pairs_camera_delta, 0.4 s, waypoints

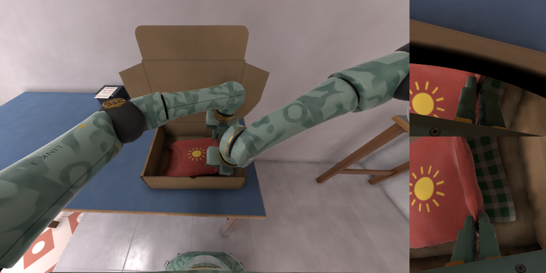R 48 98 482, -14 38 91, 99 10 11, 6. L 47 1 569, -14 59 80, 99 9 11, 6. Base. Head 0 49. Camera 1293, 0 -66 -75

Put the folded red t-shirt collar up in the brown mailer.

R: position x=+5 y=+8 z=+10 rotation rx=-0.1 ry=+1.7 rz=-1.5 grip=-1 | L: position x=+6 y=+8 z=+10 rotation rx=+0.3 ry=+1.9 rz=-1.7 grip=-1 | base forward=+0 left=+0 turn_left=+0.0
